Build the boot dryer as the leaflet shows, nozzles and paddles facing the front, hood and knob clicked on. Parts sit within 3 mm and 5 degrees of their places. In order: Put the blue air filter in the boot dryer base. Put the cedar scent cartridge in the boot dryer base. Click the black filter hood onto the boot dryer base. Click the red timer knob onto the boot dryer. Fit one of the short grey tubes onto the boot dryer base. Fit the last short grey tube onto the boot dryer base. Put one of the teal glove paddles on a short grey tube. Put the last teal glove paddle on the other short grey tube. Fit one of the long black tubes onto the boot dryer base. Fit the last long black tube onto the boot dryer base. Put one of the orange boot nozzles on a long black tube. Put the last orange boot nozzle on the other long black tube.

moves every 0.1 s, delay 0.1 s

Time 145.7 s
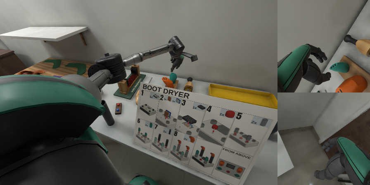C543 R637575223500600500599500516069t515505624i523588626m506588625r490540566l479539560e590534136 L551599406480596518433500426037t515479624i524427626m507427625r490460566l479461560e470550337 E546538

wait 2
L501505499500502500500
L502511499500503500500t500497500i500504500m500503500
L502522499500503500500t500495500i500506500m500505500
L501528499501502500500i500506500m500505500e502507499
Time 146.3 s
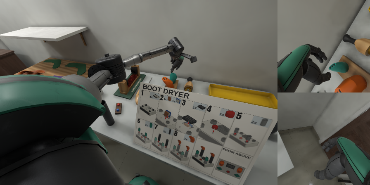C543 R638575223500600500599500516069t515505624i523588626m506588625r490540566l479539560e590534136 L552602406480596519431500428034t515478624i524429626m507428625r490460566l479461560e470552337 E546538

L500526499t500496500i500506500m500505500
L500517500t500496500i500506500m500505500
L500509500t500496500i500506500m500505500
Lt500496500i500506500m500505500
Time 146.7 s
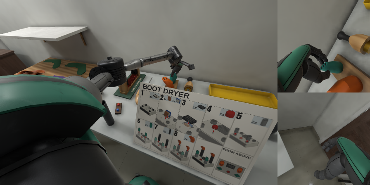C543 R637575223500600500599500516069t515505624i523588626m506588625r490540566l479539560e590534136 L552611405480596520430500428022t515473624i524437626m507435625r490460566l479461560e471554336 E546538

Lt500496500i500502500m500505500
Lt500501500i500501499m500505500
Lt500501500m500506500
Lt501493498i499506498m500502498
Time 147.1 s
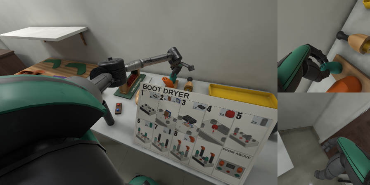C543 R637575223500600500599500516069t515505624i523588626m506588625r490540566l479539560e590534136 L552611406480596520430501428018t515472625i524438626m507440626r490460566l479461560e471554336 E546538

Lt502481495i499510498m499505497r500500497l500500498
Lt503474491i498512496m499508495
Lt502480494i498511497m499507497r500500497l501500497
Lt502482494r500500497l501499497
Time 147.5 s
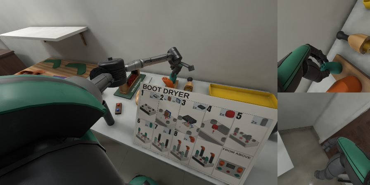C543 R637575223500600500599500516069t515505624i523588626m506588625r490540566l479539560e590534136 L552612406480596520430500428014t515469624i524440626m506440625r490460563l479461557e471554336 E546538

L500496499t502481494i498512496m500508496
L500490500r500500497l500500498
L500477500r500499497l500500498
L499462500t502480493l500500498
